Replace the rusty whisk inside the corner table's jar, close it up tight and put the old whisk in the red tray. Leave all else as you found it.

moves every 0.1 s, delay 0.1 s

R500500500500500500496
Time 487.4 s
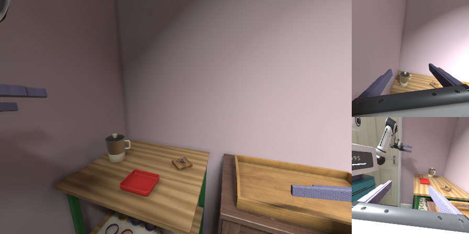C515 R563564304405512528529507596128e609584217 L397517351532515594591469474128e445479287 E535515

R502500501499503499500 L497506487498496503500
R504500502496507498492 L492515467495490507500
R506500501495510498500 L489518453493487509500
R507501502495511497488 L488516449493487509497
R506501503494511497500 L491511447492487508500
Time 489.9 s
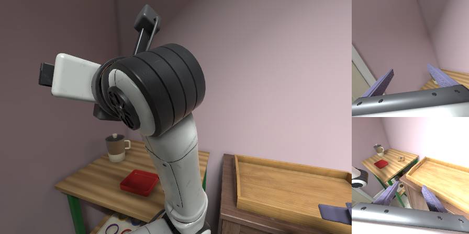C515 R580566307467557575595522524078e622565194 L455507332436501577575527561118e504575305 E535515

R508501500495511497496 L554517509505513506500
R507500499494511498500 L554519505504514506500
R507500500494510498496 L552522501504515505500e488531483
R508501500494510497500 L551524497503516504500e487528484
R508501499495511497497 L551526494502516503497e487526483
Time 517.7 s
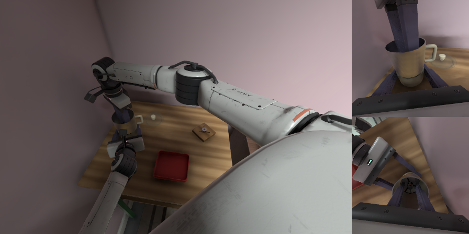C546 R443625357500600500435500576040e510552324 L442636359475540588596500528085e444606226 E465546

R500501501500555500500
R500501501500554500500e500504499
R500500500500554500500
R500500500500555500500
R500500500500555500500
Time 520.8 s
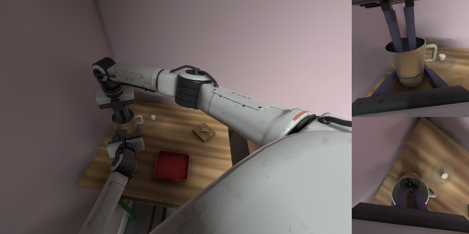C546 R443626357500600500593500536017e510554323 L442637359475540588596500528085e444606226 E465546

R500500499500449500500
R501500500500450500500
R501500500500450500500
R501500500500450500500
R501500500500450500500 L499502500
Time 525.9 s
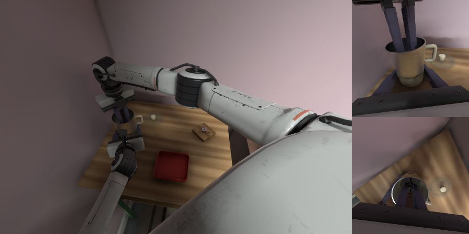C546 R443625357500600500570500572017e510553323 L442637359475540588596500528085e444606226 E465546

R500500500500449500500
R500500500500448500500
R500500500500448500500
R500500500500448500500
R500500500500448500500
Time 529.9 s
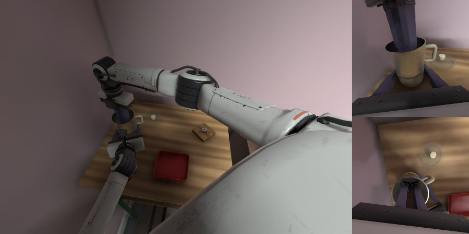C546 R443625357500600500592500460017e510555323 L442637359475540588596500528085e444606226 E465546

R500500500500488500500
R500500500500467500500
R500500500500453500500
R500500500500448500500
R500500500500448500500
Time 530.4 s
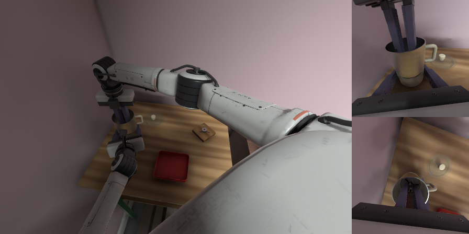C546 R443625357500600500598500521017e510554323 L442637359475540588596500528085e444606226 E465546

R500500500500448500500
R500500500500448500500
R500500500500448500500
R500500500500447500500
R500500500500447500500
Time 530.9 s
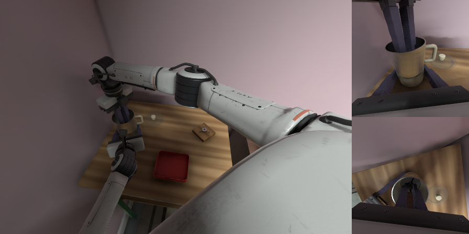C546 R443625357500600500545500589017e510553323 L442637359475540588596500528085e444606226 E465546

R500500500500448501500
R500500500500448501500
R500500500500448500500
R500500500500448500500
R500500500500447500500
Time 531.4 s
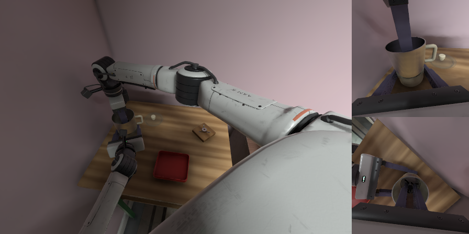C546 R443625357500600500450500587017e510552324 L442637359475540588596500528085e444606226 E465546

R500500500500447500500
R500500500500448500500
R500500500500448500500
R500500500501448500500
R500500500500448500500
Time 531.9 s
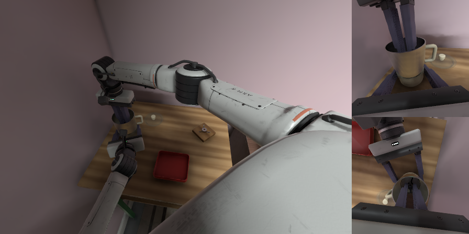C546 R443625357500600500400500505017e510551324 L442637359475540588596500528085e444606226 E465546

R500500500500448500500
R500500500500448500500
R500500500500459500500
R500500500500480500500
hold
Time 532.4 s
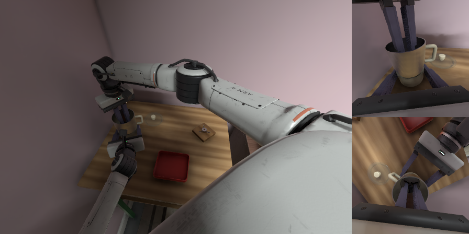C546 R443625357500600500430501428017e510550324 L442637359475540588596500528085e444606226 E465546

hold
R500500500500500500523
hold
hold
hold
hold
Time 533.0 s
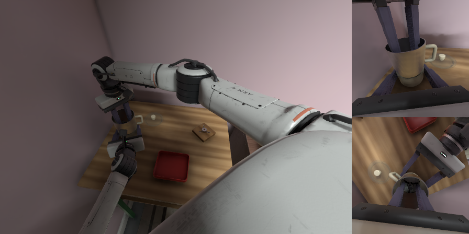C546 R443625357500600500432501427040e510550324 L442637359475540588596500528085e444606226 E465546

hold
R500501500500504500500
R500501500500522500500
R500500501500542500500
R500500500500551500500
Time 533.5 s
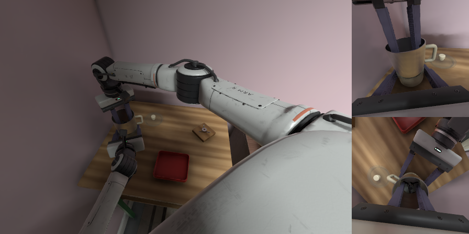C546 R443625357500600500417501445040e510550324 L442637359475540588596500528085e444606226 E465546

R500500500500552500500
R500501500500553500500
R500500500500553500500e500505499
R500500500500552500500
R500501500500552500500
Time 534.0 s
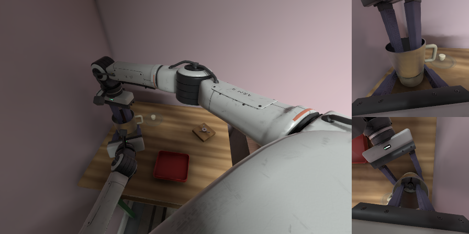C546 R443625357500600500408500540040e510551324 L442637359475540588596500528085e444606226 E465546

R499501500500553500500
R499500500500553500500
R500500501500552501500
R500500501500552501500
R500500500500553500500
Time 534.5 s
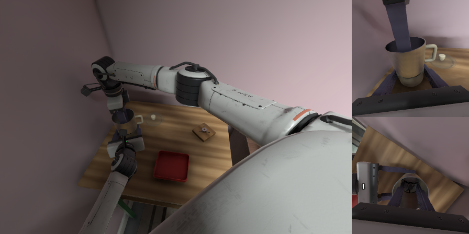C546 R443625357500600500484500599040e510552324 L442637359475540588596500528085e444606226 E465546

R500500500500553500500
R500500500500552500500
R500500500500552500500
R499501500500552500500
R499501500500552500500
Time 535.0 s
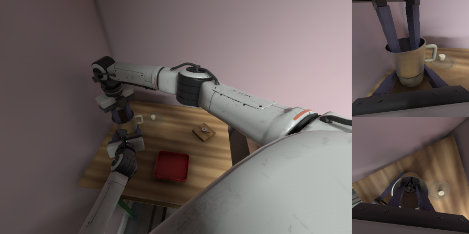C546 R443625357500600500580500560040e510553324 L442637359475540588596500528085e444606226 E465546

R500500500499553500500
R500500500499553500500
R500501500500552500500
R500501500500552499500
R501500501500553499500
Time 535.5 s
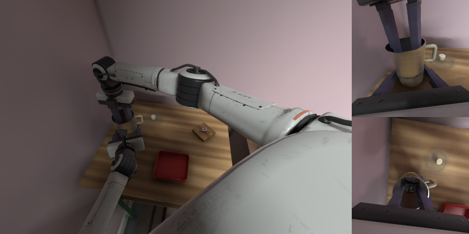C546 R443625357500600500597500474040e510554324 L442637359475540588596500528085e444606226 E465546

R500500500500553500500
R500500500500552500500
R500500501500552500500
R499500500500553500500e499505498
R500500500500549500500
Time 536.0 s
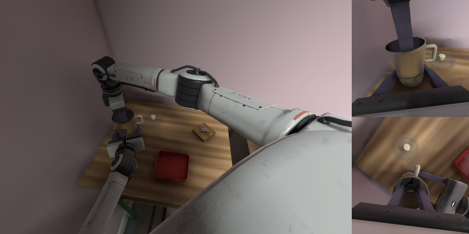C546 R443625357500600500531500405040e510555323 L442637359475540588596500528085e444606226 E465546

R500501500500530500500
hold
R500500500
R500500500500500500500
hold
hold
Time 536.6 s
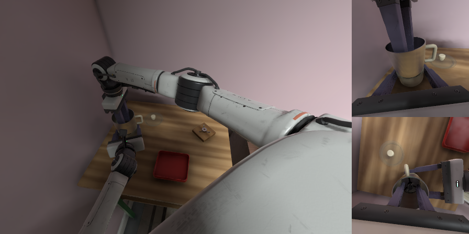C546 R443625357500600501494501400040e510556323 L442636359475540588596500528085e444606226 E465546

R500500500499500500460
hold
hold
hold
hold
hold
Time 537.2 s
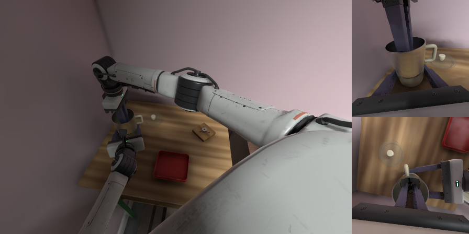C546 R443625357500600500494500400017e510556323 L442636359475540588596500528085e444606226 E465546

R499500500500496500500
R499500500501479500500
R499500500501460500500
R500500500500451500500
R500500500500450500500
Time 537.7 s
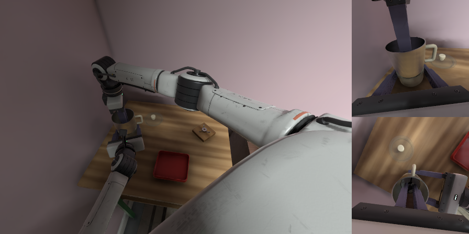C546 R443625357500600500534500406017e510555323 L442636359475540588596500528085e444606226 E465546

R500500500500450500500
R500500500500449500500
R500500500500449500500
R500499500500450500500
R500499499500450500500
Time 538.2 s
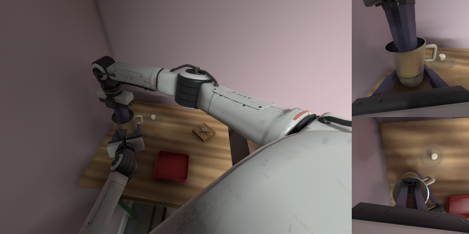C546 R443625357500600500597500474017e510554323 L442636359475540588596500528085e444606226 E465546

R500499499500449500500
R500499499500449500500
R500499500500450500500
R500499500500450500500
R501499500500449500500
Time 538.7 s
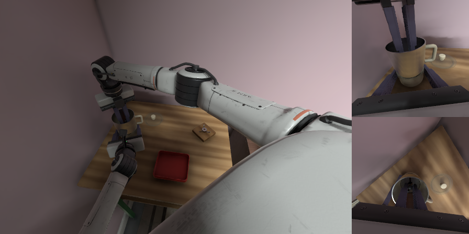C546 R443625357500600500577500564017e510553323 L442636359475540588596500528085e444606226 E465546

R501499500500449500500
R501499500500450500500
R501499500500450500500
R501498500500450500500
R501498500500449500500
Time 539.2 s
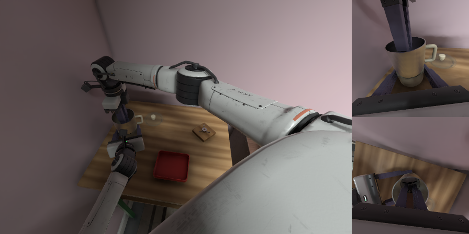C546 R443625357500600500492500600017e510552324 L442636359475540588596500528085e444606226 E465546

R501498500500449500500
R501498500500450500500
R501498501500450500500
R500498501500449500500
R500500501500453499500
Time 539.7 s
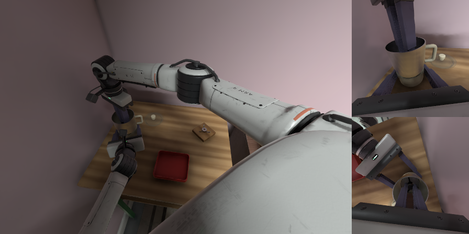C546 R443624357500600500414500551017e511551325 L442636359475540588596500528085e444606226 E465546

R500500500500471499500
R500500500500490500500
hold
hold
R500491500
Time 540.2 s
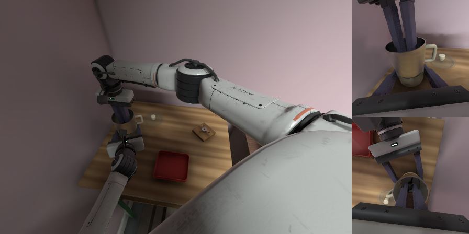C546 R443624357500600500401500517017e510550324 L442636359475540588596500528085e444606226 E465546

R500480500
R502465500500501500500
R508458500500503500500
R524468498499509500500e529491517
R539487496499515499500e545505519
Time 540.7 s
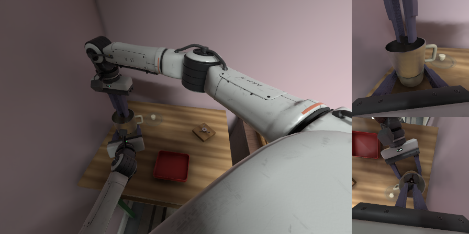C546 R446608357499600501402499521017e514544327 L442636359475540588596500528085e444606226 E465546

R546501496499517499500e550509518 Le497499501
R545509496499518500500
R539518496499518500500
R533525497499518499500
R523534498499518499500
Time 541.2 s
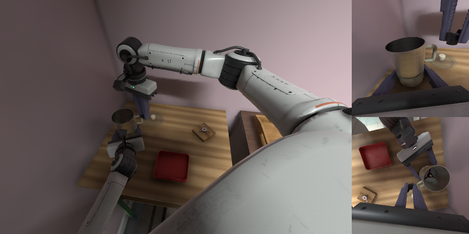C546 R468612355499600500414499552017e539548336 L442636359475540588596500528085e443606226 E465546

R514542499499518500500
R506549499500517500500
R502549500500515500500
R500537500500510500500
R500523500
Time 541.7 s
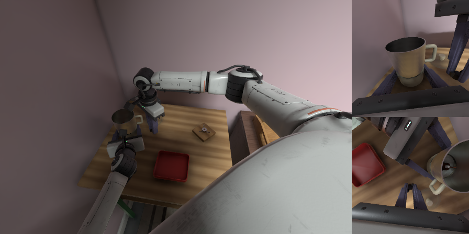C546 R474636354500600499434501575017e545559334 L442636359475540588596500528085e443606226 E465546

R500511500
hold
hold
R500500500500500500523
hold
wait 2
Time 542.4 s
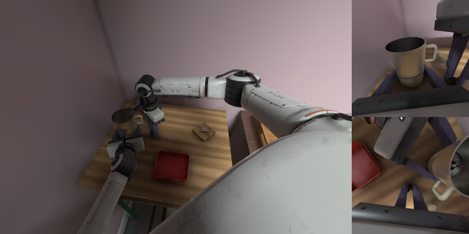C546 R474640354500600500435500576023e545561333 L442636359475540588596500528085e443606226 E465546

hold
hold
R499496500
R499478500
R498458501500499500497
R496450501500496500500
